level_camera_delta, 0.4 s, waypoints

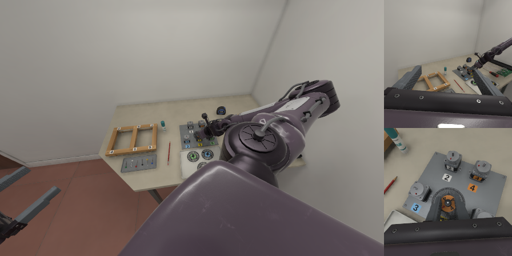R 50 642 531, -38 78 49, 80 0 61, 26. L -392 333 115, 39 8 92, 92 6 -40, 110. Camera 716, 0 74 67, 100 0 0

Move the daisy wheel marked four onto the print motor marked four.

R499500500500500501474 L500500500
